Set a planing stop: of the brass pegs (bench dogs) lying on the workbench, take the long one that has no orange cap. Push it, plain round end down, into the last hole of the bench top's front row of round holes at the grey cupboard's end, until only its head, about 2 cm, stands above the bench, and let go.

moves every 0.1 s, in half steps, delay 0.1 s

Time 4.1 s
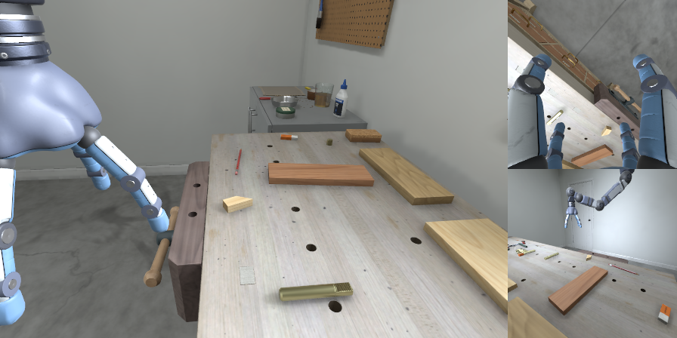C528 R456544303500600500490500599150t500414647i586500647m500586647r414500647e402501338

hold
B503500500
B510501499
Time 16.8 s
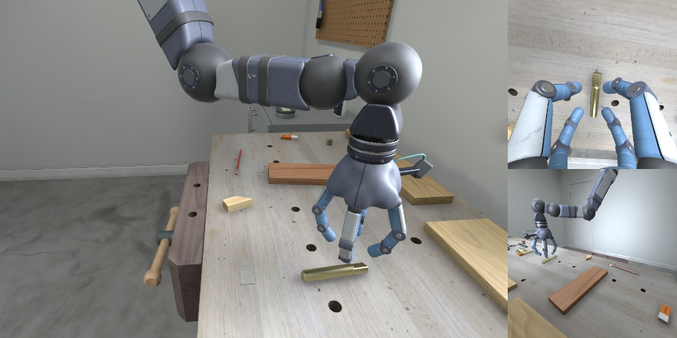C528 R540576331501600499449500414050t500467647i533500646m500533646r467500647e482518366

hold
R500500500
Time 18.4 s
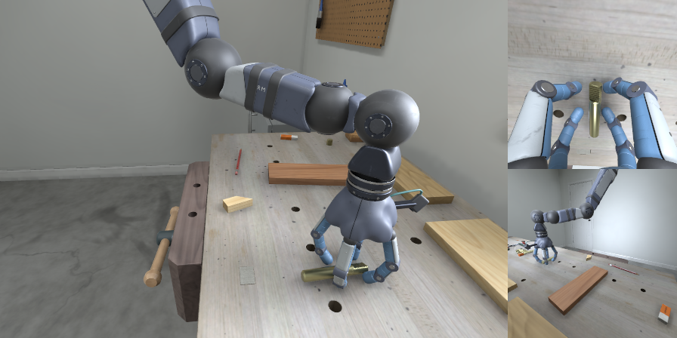C528 R541588331500600500444500417050t500467647i533500646m500533646r467501647e485517366

hold
R500504500
Rt500501500r501499500
Rt500505500i496500500m500496500r504499500
Rr505500500
Rt500505500i496500500m500496500r505500500
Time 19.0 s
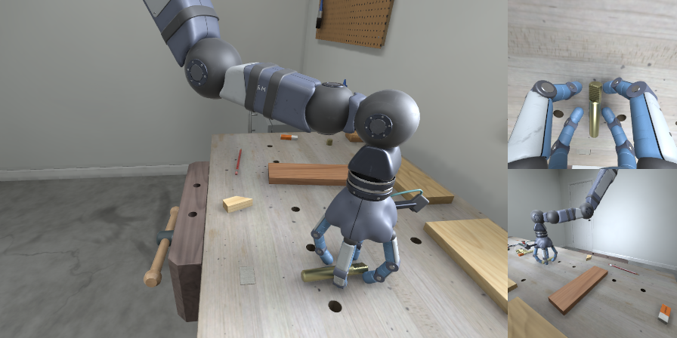C528 R541588331500600500444500417046t500469647i531500646m500531646r469500646e485517366

Rt500505500i496500500m500496500r505500500
Rt500505500i496500500m500496500r505500500
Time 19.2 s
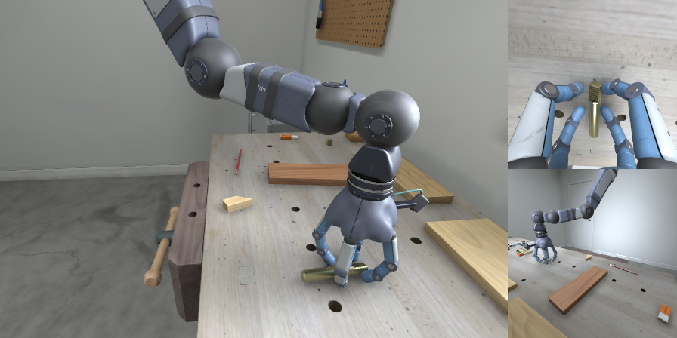C528 R541588331500600500444500417041t500472647i529500646m500529646r472500646e485517366

Rt500505500i495500500m500496500r505500500
Rt500505500i495500500m500496500r505500500
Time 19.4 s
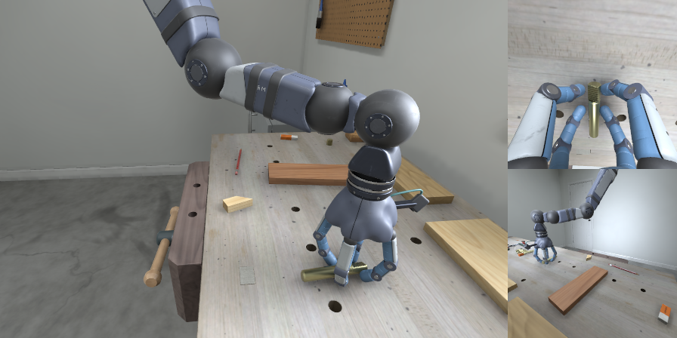C528 R541588331500600500444500417036t500475647i527500646m500527646r475500647e485517366

Rt500505500i495500500m500496500r505500500
Rt500506500i495500500m500496500r505500500
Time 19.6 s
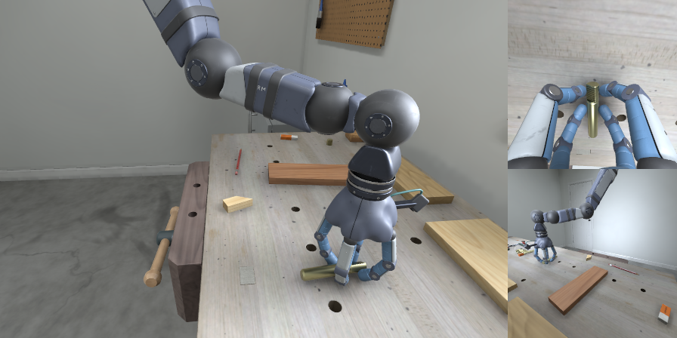C528 R541588331500600500444500417032t500477647i524500647m500525646r477500647e485517366

Rt500502499i498500499m499498499r502500499
R498506500t500508496i489499495m499489495r510500495
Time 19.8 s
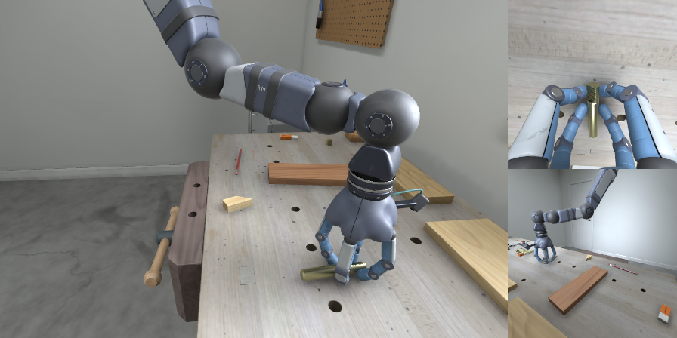C528 R541588331500600500444500417029t500479648i523501647m501524647r479500647e485517366

Rt500513493i481499490m499481491r518501490
Rt500516492i477498488m499478489r522501488
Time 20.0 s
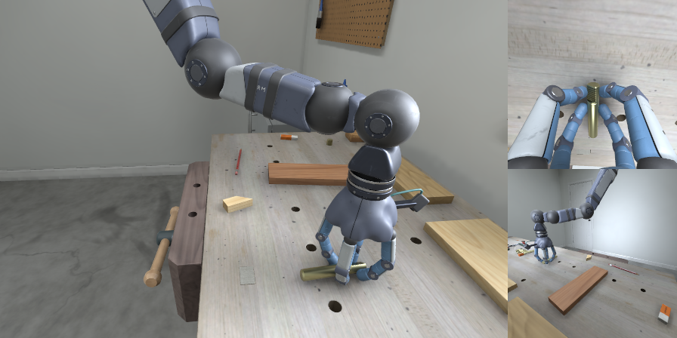C528 R541588331500600500444500417026t500480646i522502646m501522646r481499646e485517366

Rr519503490
Ri480494490m495483491r516506492
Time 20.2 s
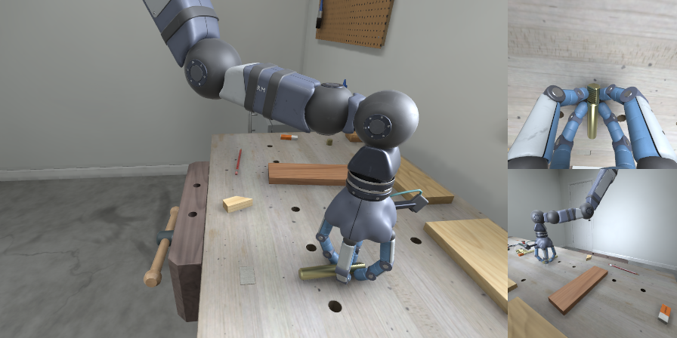C528 R541588331500600500444500417021t500482645i519504645m503519644r485496644e484517366

Ri481492490r515507492
Ri481491490r515508492
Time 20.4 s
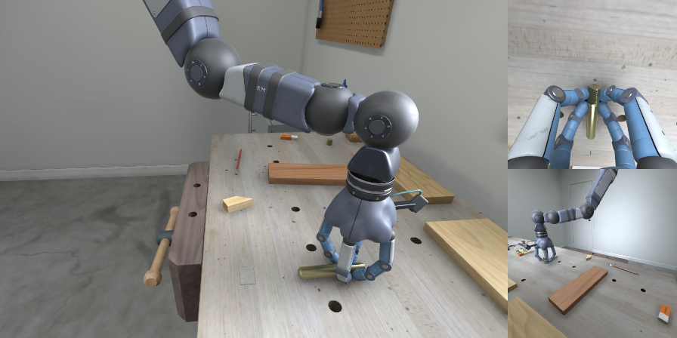C528 R541588331500600500444500417020t500482645i519505645m503519644r485496644e484517366

hold
Rt500514492i480489489m494482490r517509491
R500496500t500516491i478489487m494480488r519510489
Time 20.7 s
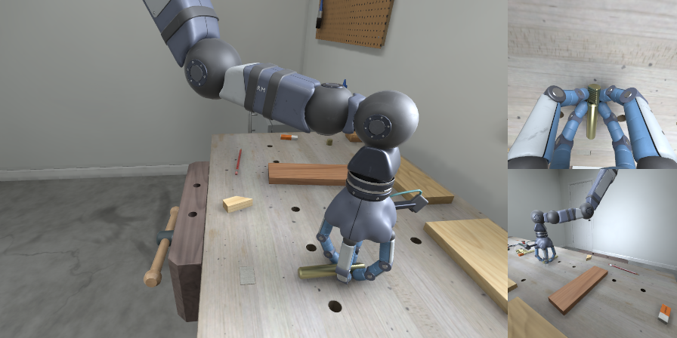C528 R541588331500600500444500417021t500482645i519504645m503519644r485496644e485517366

R500486500i477488487
R502470500m493479489r519511489
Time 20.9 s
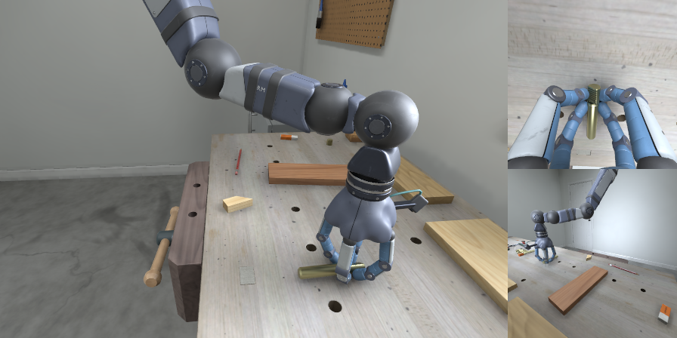C528 R541588332500600500444500417020t500482645i519504645m503519644r485496644e484517366

R504456502498500498500i477487487
R508444510496500494500
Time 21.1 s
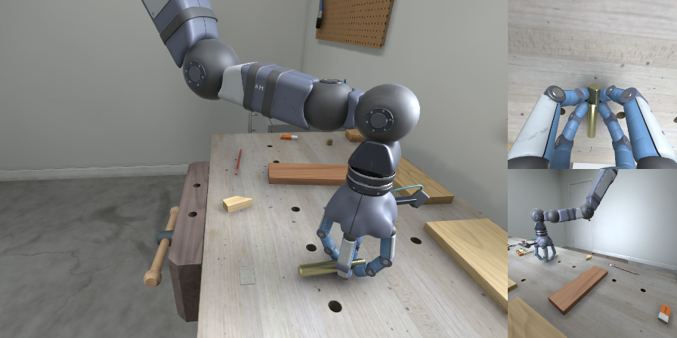C528 R541584332500600500444500417020t500482645i518504645m503519644r485497644e483518366

R513438524494498490500i477485486m492479488r519512489
R517438539492496488500
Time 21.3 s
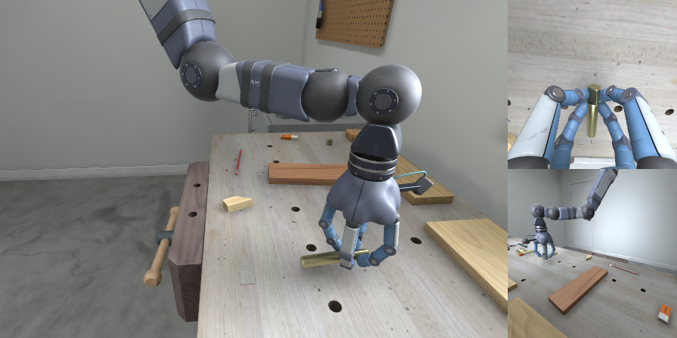C528 R542578333504600498444500417020t500482645i518504645m503519645r484497644e481519368

R521444549492494484500i477484486m491479488r519513489
R524454563493492478500
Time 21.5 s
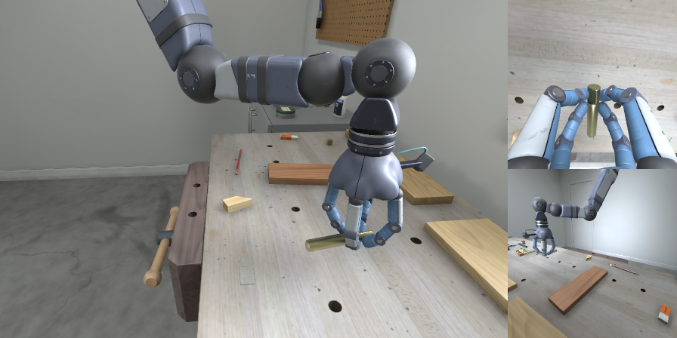C528 R544571338509599495446501416020t500482645i518504645m503519645r484497644e479521372

R524466575491490474500t501516491i477483486r519514488
R523472589493488472500
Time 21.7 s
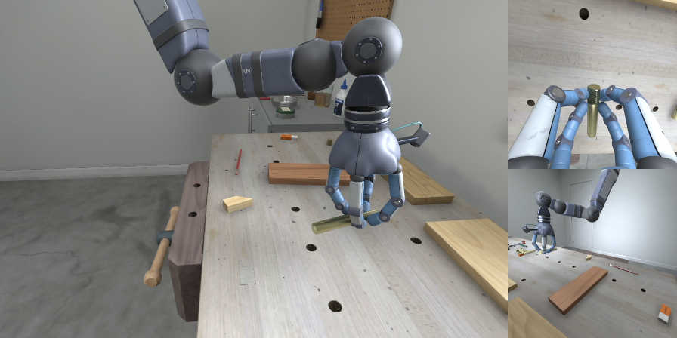C528 R546568343516599493448502415020t500482645i519504645m503519645r484497644e477522374

R523474599495486468500t501516491m490479488r519515488
R519474613497484464500
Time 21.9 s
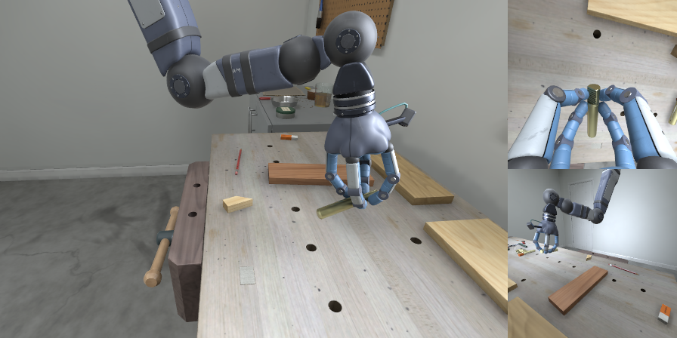C528 R550564355530595491453506412020t500482645i519504645m503519645r484497644e469526381

R512476620499482464500
R507480598501486472500t501516491m489479487r519516488
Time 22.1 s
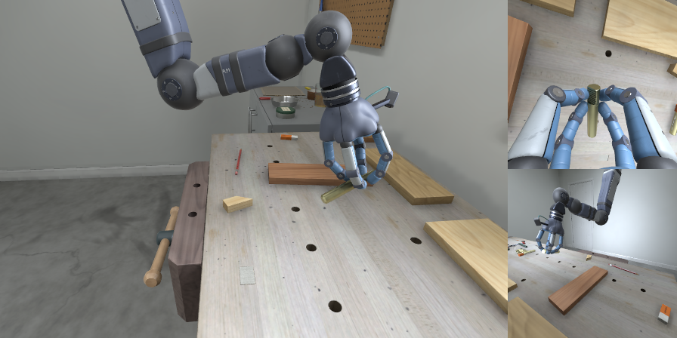C528 R552561367543590492460511409020t500482645i519504645m503519645r484497644e462528385

R502486566503490482500
R501490546502492488500
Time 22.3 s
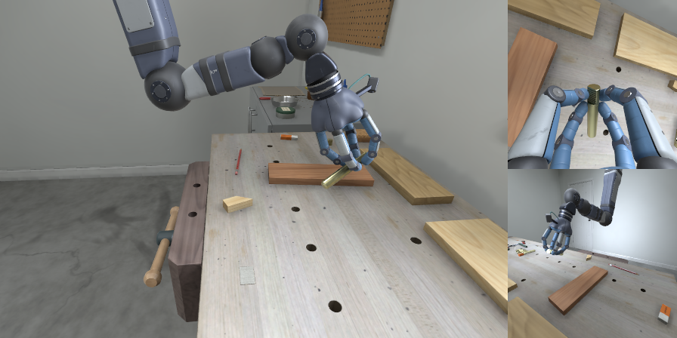C528 R553559376551586495466515407020t500482645i519504645m503519645r484497644e458528387

R501492544502492488500
R501492542502494488500
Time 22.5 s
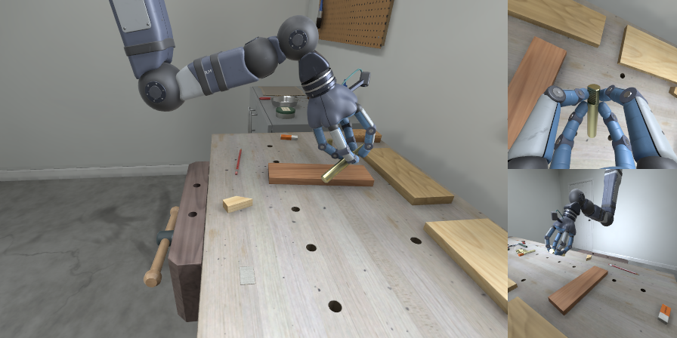C528 R553558381555584497469517406020t500482645i519504645m503519645r484497644e455529388

R499492542502494490500t501516491m488479487
R497492542502492490500
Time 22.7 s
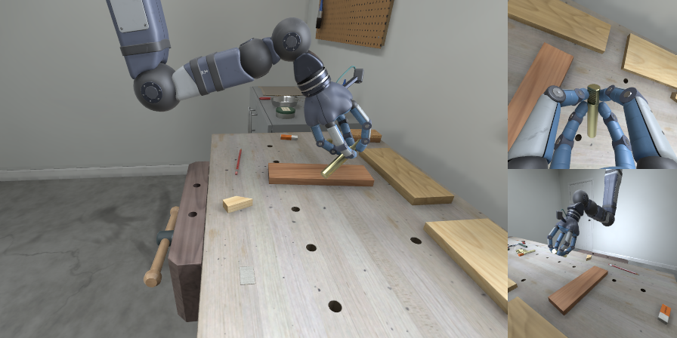C528 R553557386559581499472519406020t500482645i519504645m503519645r484497644e453529388

R492490574507486482500
R483486616513478470500
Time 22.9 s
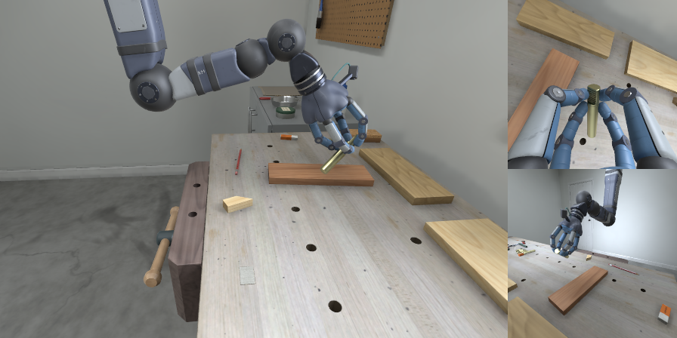C528 R553557389561579501475520405020t500482645i518504645m503519645r484497644e452529388

R470486639519474467500t501516491m487479487
R462486643523472467500
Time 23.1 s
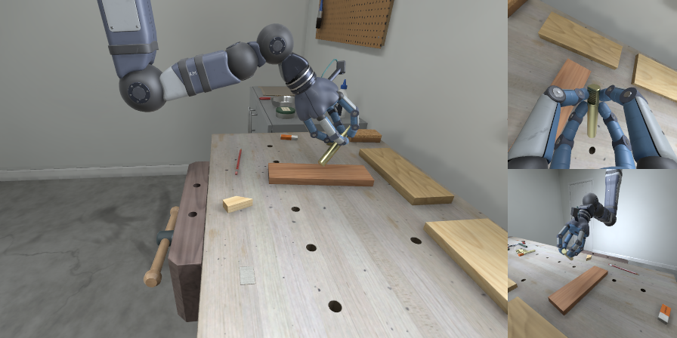C528 R551555405570570511487528405020t500482645i518504645m503519645r484497644e441529387

R458492635525472469500
R452498625527472471500t501516491m486478487
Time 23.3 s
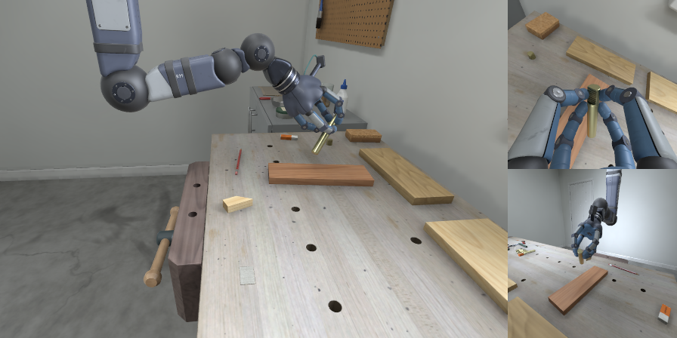C528 R547553420576560524500537407020t500482645i518504645m503519645r484497644e435528384

R449502613527474473500t501516491
R447506600529474477500t501516491
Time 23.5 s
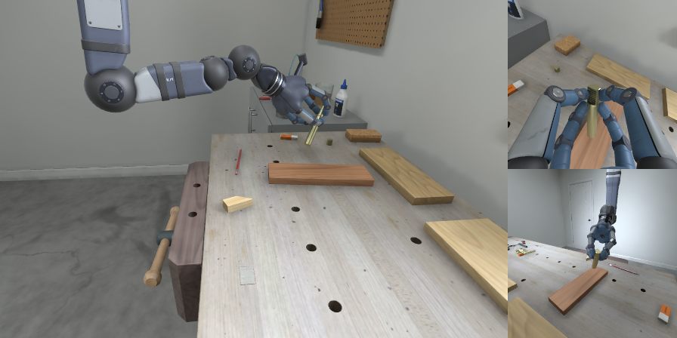C528 R542553433579549537514545412020t500482645i518504645m502519645r484497644e431527380

R447510586529476481500t501516491
R450514577528478485500t501516491
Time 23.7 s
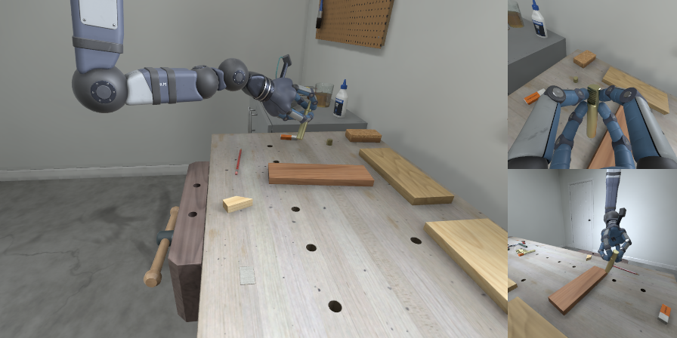C528 R536553444579538549525552418020t500482645i518504645m502519645r484497644e430527377

R452516567526480487500t501516491
R456516557524482489500t501516491m485478486
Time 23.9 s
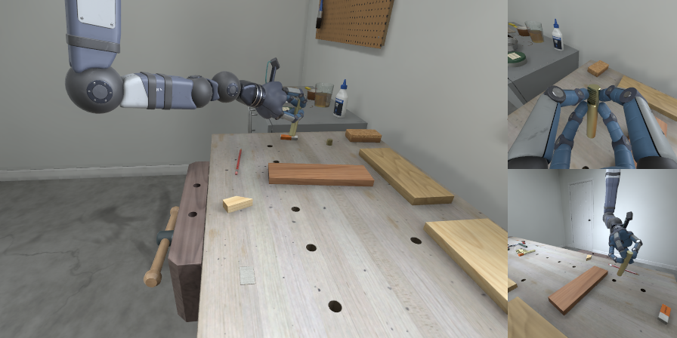C528 R531555452577528558534558426020t500482645i518504645m502519645r484497644e430527375

R459516545520486491500t501516491
R465512537518488491500t502516491
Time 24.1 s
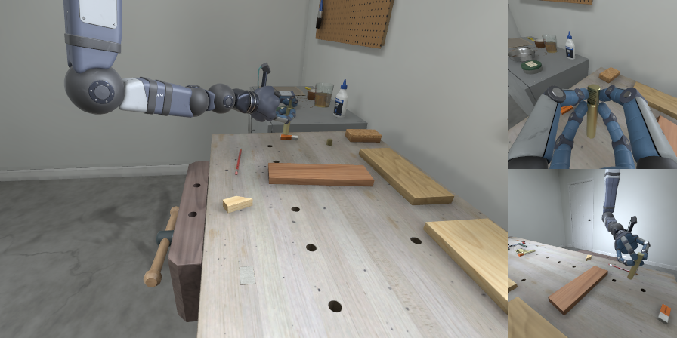C528 R526556458574520564541563434020t500482645i518504645m502519645r484497644e431527374

R471508531516488492500t502516490
R475506525512490494500t502516490
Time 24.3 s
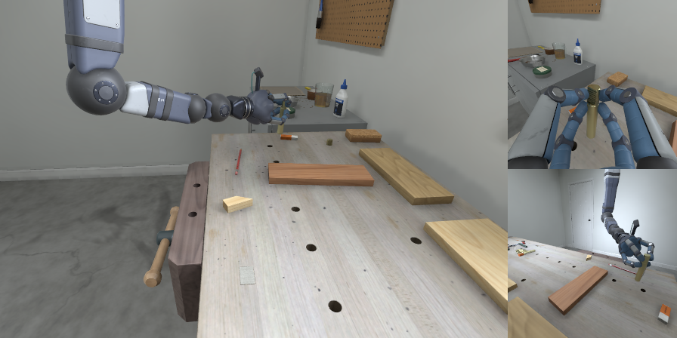C528 R522557461572513568546566440020t500482645i518504645m502519645r484497644e432527374

R479504519508492494500t502516491m485478486
R486502514506494494500t502516491
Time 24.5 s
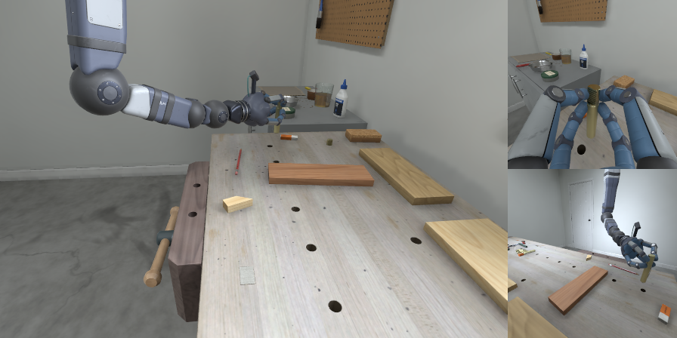C528 R520558464570509571549567444020t500482645i518504645m502519645r484497644e433527374

R490500510504496496500t502516491
R494500506502496498500t502516491
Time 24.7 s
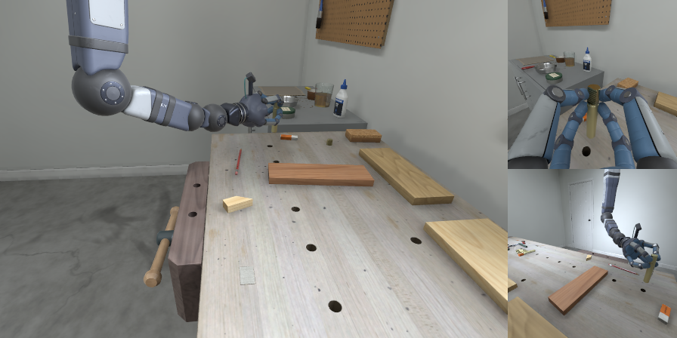C528 R518558465568506573551567447020t500482645i518504645m502519645r484497644e434527375

R496500504502498498500t502516491
Rt502516491
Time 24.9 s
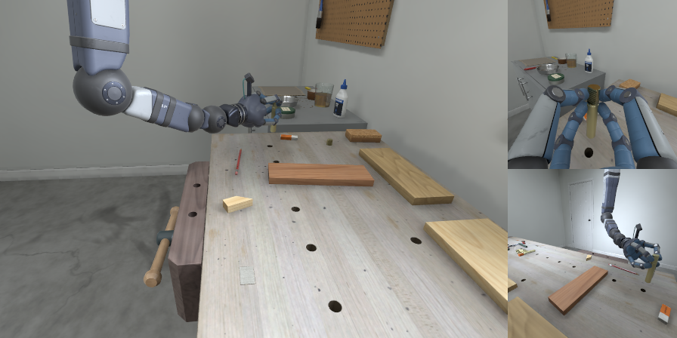C528 R518558466567505574552567448020t500482645i518504645m502519645r484497644e434527375

Rt502516491r520516487
Rt502516491
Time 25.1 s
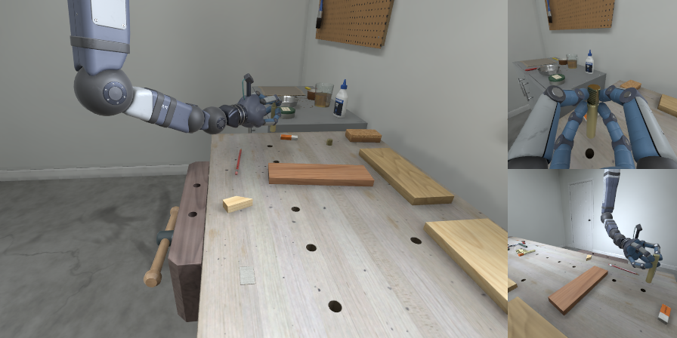C528 R517558466568504574553567448020t500482645i518504645m502519645r484497644e434527375

Rt502516491
R498506498t502516491
R496514496t502516491
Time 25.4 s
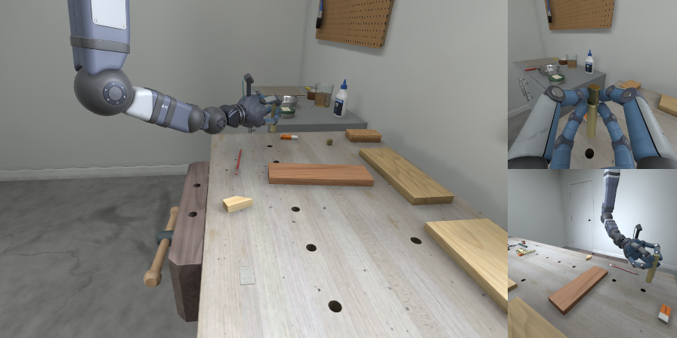C528 R517558466568504574553567448020t500482645i518504645m502519645r484497644e434527375

R492526492502500498500t502516491
R490534492t502516491
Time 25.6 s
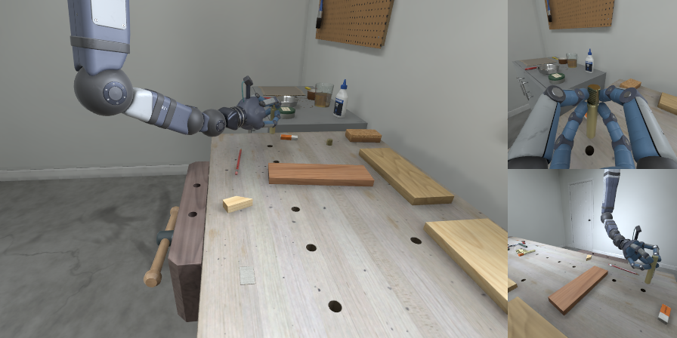C528 R517561465568503574553567448020t500482645i518504645m502519645r484497644e434527375

R490536492502500498500t502516491
R494532494502500498500t502516491
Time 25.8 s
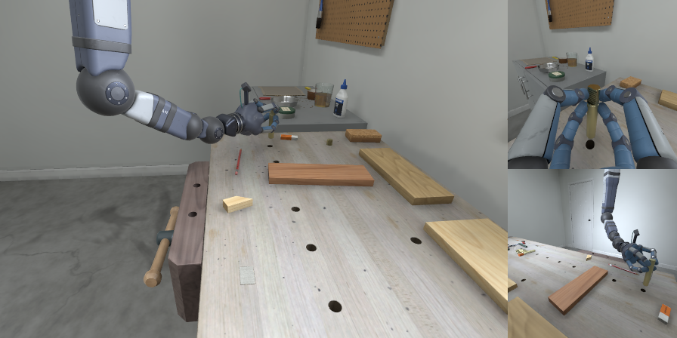C528 R515565464568502574553567449020t500482645i518504645m502519645r484497644e435528376

R496524496t502516491
R498516500t502516491
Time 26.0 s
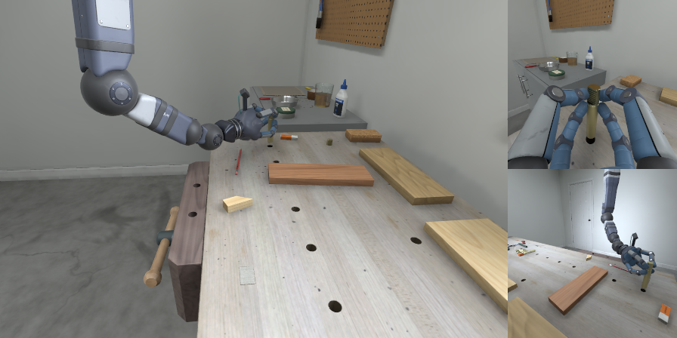C528 R515568464568502574554567449020t500482645i518504645m502519645r484497644e436528377

Rt502516491
R502502500t502516491
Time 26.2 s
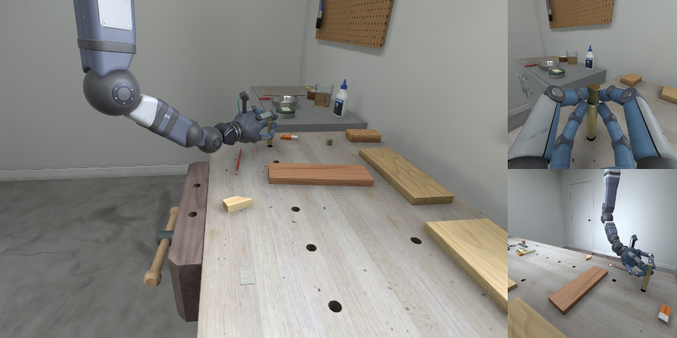C528 R515569464568502574554567449020t500482645i518504645m502519645r484497644e437528377

Rt502516491
Rt502516491
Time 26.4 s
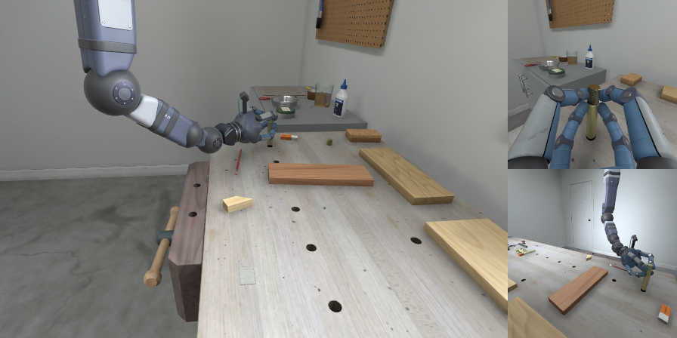C528 R515569464568502574554567449020t500482645i518504645m502519645r484497644e437528377

Rt502516491
R500500502t502516491
R500502504t502516491
R500506504t502516491
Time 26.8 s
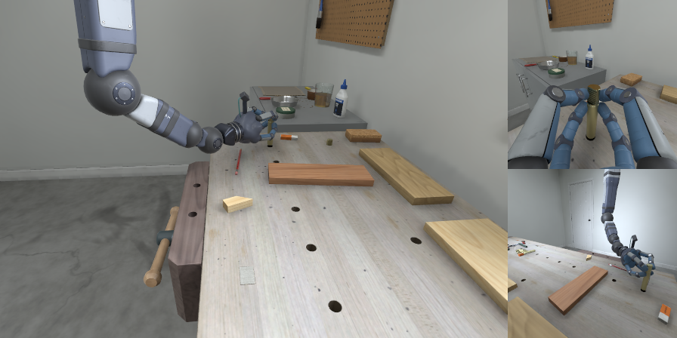C528 R515569464568502574554567449020t500482645i518504645m502519645r484497644e437528378

R500510500t502516491
R500512498t502516491
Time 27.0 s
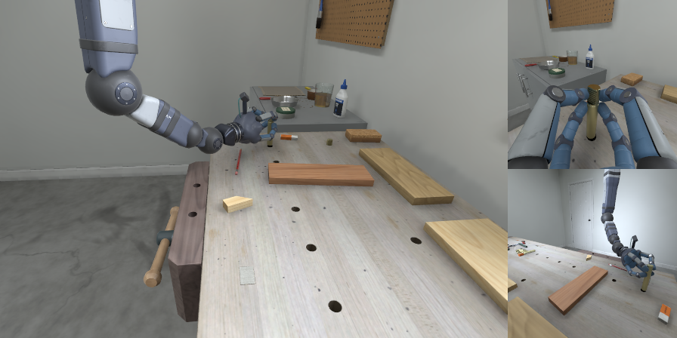C528 R515570464568502574554567449020t500482645i518504645m502519645r484497644e438528378

R500510500t502516491
R500510500t502516491
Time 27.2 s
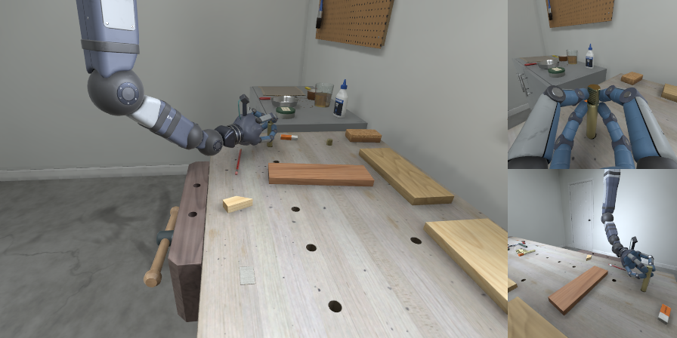C528 R515571464568502574554567449020t500482645i518504645m502519645r484497644e438528379

R500512500t502516491
R500512500t502516491
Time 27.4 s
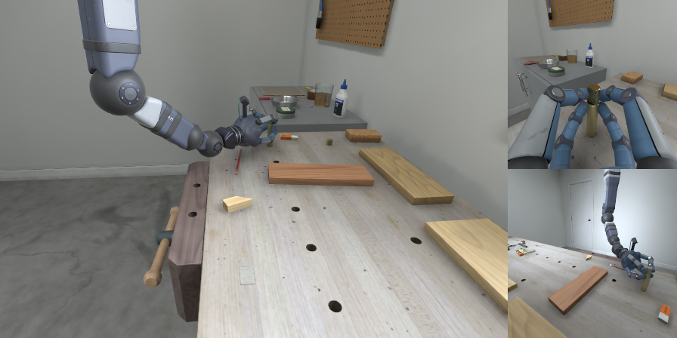C528 R515573464568502574554567449020t500482645i518504645m502519645r484497644e439528380

R500510502t502516491
R500508500t502516491
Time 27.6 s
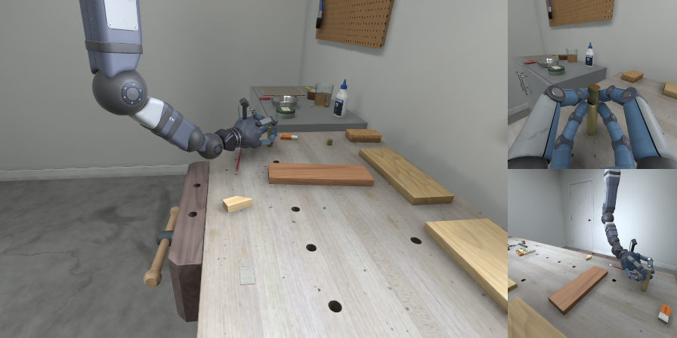C528 R515574464568502574554567449020t500482645i518504645m502519645r484497644e440529380

Rt502516491
Rt502516491
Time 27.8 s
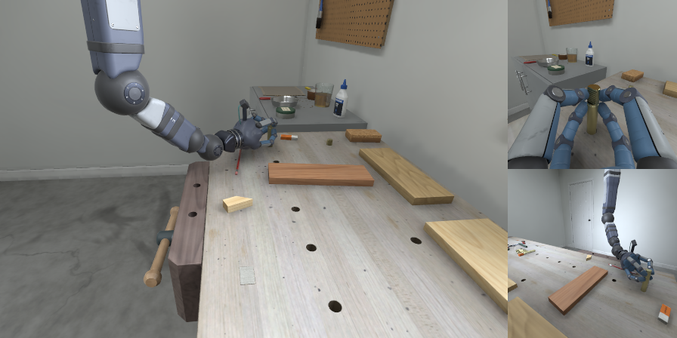C528 R515575464568502574554567449020t500482645i518504645m502519645r484497644e440529381

Rt502516491
Rt502516491
R500502500t501508496i488491494m493487493r511508494
R500504500t500501500i499500500m500499500r501500500
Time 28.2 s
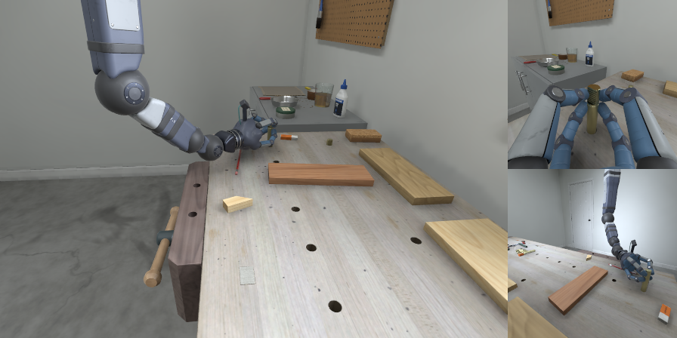C528 R515575464568502574554567449021t500482645i518504645m502519645r484497644e440529381

Rt500499500i501500500m500501500r499500500
R500502502
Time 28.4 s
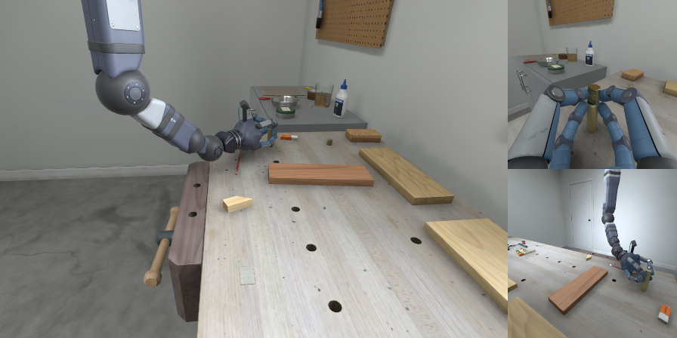C528 R515575464568502574554567449022t500482645i519505645m503520645r484497645e440529381

Rt500499500i500498500m499500500r499501500
Rt500499500i501498500m499500500r499501500
